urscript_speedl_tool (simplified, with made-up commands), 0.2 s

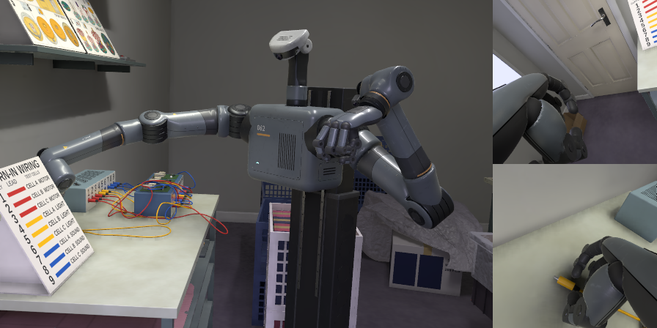R -634 474 1534, -28 95 -17, -34 6 94, 10, tips 17 28 108, 26 65 109, 6 44 75, -13 40 67. L 191 161 1060, -16 98 -11, 80 20 56, 10, tips 18 -28 107, 26 -65 109, 6 -44 75, -13 -40 67. Base. Camera 1307, 1 16 99, 100 -4 0

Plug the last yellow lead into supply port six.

right: speedl(in_tool([0.006, 0.011, 0.045, 0.00, 0.02, 0.05]), a=5)
right: rq_move(226)
right: set_thumb([0.000, 0.000, 0.000])
right: set_index([0.000, 0.000, 0.000])
right: set_middle([0.000, 0.000, 0.000])
right: set_ring([0.000, 0.000, 0.000])
left: speedl(in_tool([0.000, 0.000, 0.000, 0.00, 0.00, 0.00]), a=5)
left: rq_move(228)
left: set_thumb([0.000, 0.000, 0.000])
left: set_index([0.000, 0.000, 0.000])
left: set_middle([0.000, 0.000, 0.000])
left: set_ring([0.000, 0.000, 0.000])
set_base([0.000, 0.000, 0.00])
